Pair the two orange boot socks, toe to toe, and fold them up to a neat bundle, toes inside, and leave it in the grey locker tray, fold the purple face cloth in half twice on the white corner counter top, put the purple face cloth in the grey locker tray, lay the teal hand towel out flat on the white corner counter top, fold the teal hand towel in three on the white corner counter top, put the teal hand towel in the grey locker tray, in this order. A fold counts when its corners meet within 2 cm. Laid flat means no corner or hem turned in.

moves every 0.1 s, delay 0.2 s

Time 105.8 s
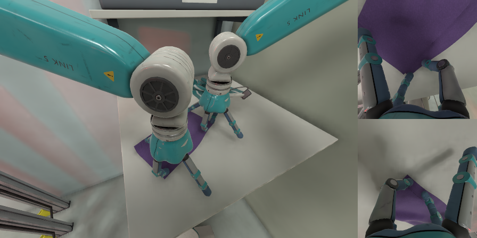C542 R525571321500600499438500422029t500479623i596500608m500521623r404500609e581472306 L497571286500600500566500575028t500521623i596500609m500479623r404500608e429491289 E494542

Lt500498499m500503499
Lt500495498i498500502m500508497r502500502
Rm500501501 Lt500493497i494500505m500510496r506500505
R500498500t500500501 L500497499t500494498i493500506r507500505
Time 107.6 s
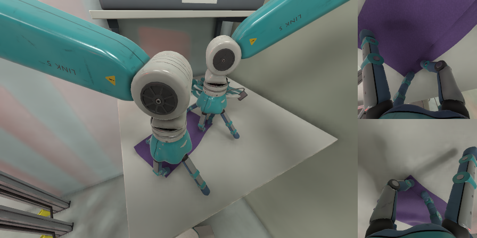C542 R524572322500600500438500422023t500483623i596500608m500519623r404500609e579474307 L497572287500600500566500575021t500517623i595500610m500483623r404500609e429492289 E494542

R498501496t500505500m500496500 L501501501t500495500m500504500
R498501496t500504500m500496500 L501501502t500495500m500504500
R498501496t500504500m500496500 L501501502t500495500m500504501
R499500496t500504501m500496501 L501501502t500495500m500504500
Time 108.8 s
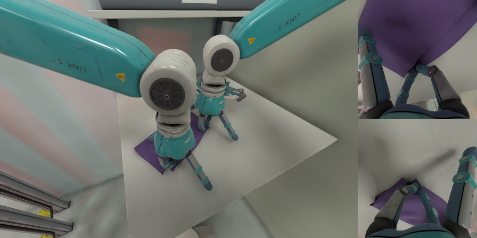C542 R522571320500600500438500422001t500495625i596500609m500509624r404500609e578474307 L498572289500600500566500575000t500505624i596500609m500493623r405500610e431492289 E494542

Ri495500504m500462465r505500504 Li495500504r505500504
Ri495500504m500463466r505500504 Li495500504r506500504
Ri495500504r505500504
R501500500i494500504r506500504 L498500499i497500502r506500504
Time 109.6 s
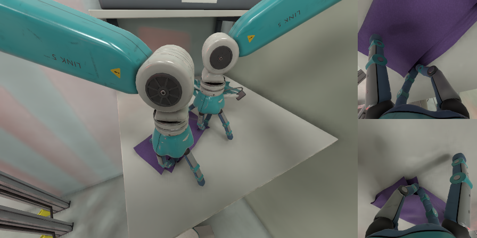C542 R521569320500600499438500422000t500496624i584500618m500507623r416500618e578473307 L497570290501600500565500576000t500505623i585500618m500493623r420500620e430491289 E494542

R495483503r504500502 L494484503i498500501
Ri496500502r504500502 L498494501500499501500i497500501
Rr504500502 Li497500502
Li496500502
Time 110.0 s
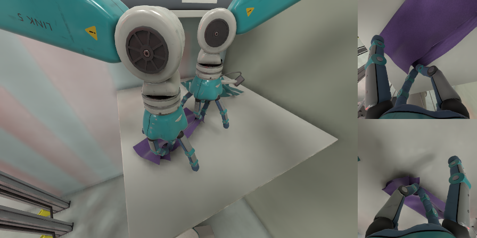C542 R518561322500600499439500421000t500496624i579500620m500507623r420500620e577468307 L494561292501600500561499579000t500505623i583500619m500493623r424500622e425485291 E494542

Rr503500501
R500495500 L499495499i499500501
R497480502 L497480501i499500500
R494462504 L495462503
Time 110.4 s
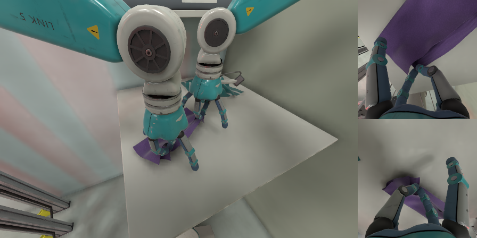C542 R518561322500600499439500421000t500496624i576500622m500507623r424500622e577468307 L494561292500600500561500579000t500505623i578500621m500493623r424500622e426485291 E494542

R494453504 L494453504i501500499
R495452503e503470497 L495452502i499500500
R500453499 L500453498500499500500i497500501e495471502
R505454494500499500500 L506454493i497500501e503471502
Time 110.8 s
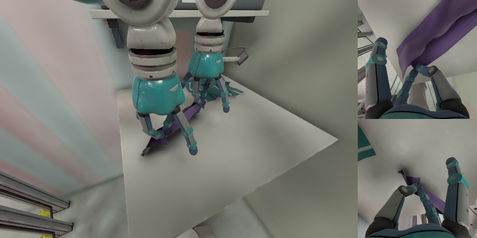C542 R516546324500600500439500421000t500496624i576500622m500507623r425500622e578460307 L492546294500600501561500579000t500505623i578500621m500493623r424500622e422477292 E494542

R512456489 L513456488
R518459485 L518460484
R521461483 L522461482499499500500
R521462481500499500500 L523462480
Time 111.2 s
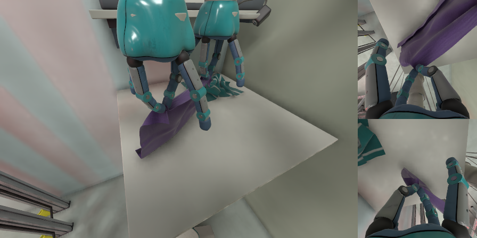C542 R519527321500600500440500420000t500496624i576500622m500506623r425500622e583447304 L495527291500600501560499580000t500505623i575500622m500493623r424500622e423465293 E494542

R521462481t500528477 L523463480500499500500
R520465482 L521465481
R513477488 L513478488
L504492495
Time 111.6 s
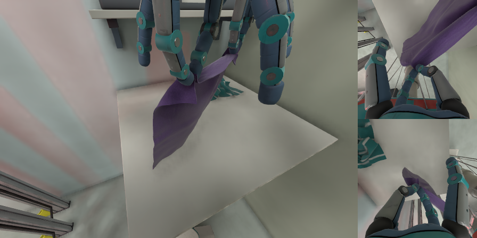C542 R528511314500600500440500420000t500497624i576500622m500506623r425500622e594437298 L505511283500600500559500580000t500505623i575500622m500493623r424500622e432456293 E494542

hold
hold
hold
L501498499
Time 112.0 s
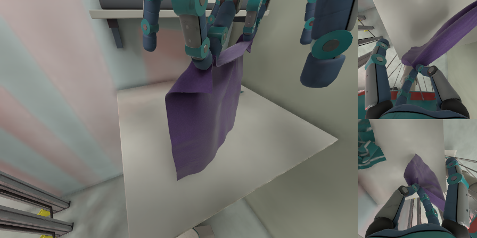C543 R530507312500600500440500420000t500497624i576500622m500506623r425500622e598434295 L507508281500600500559500580000t500505623i575500622m500493623r424500622e436453292 E494542

hold
hold
L500499499
hold
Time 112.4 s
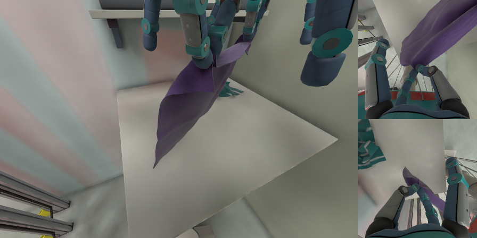C542 R530507312500600500440500420000t500497624i576500622m500506623r425500622e598434295 L507508281500600500559500580000t500505623i575500622m500493623r424500622e436453292 E494542

hold
hold
hold
hold
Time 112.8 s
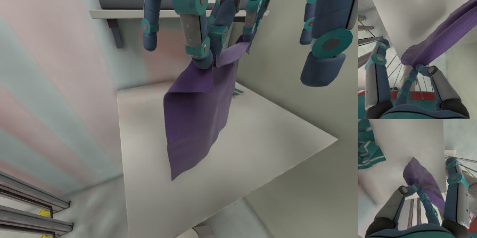C542 R530507312500600500440500420000t500497624i576500622m500506623r425500622e598434295 L507508281500600500559500580000t500505623i575500622m500493623r424500622e436453292 E494542

hold
hold
hold
hold
